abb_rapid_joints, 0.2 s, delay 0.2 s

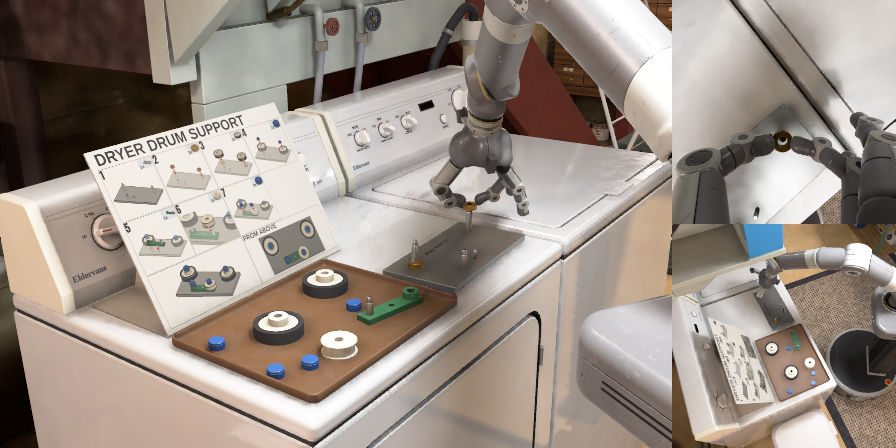R joints -20 47 -36 87 28 41 59, 777 -71 72, 37 -9 -93, -18 -98 2, 18, tips 0 -23 158, 30 95 176, 0 18 161, -30 95 176. Torso joints 797. Camera -501 694 579, 88 -34 -35, -37 -93 -3
MoveAbsJ [-19.9,46.6,-36.2,87.1,27.8,40.9,59.3], vmax, fine, tool0;
g_MoveTo 17.8;
Set_thumb [0.0,-23.0,158.2];
Set_index [30.3,94.7,176.3];
Set_middle [0.0,18.1,160.6];
Set_ring [-30.3,94.9,176.4];
Set_torso [797.2];

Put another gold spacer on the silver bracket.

MoveAbsJ [-19.4,47.5,-35.4,87.3,28.9,39.4,59.2], vmax, fine, tool0;
g_MoveTo 3.2;
Set_thumb [0.0,-15.6,154.6];
Set_middle [0.0,6.6,154.9];
Set_ring [-30.3,95.6,175.8];
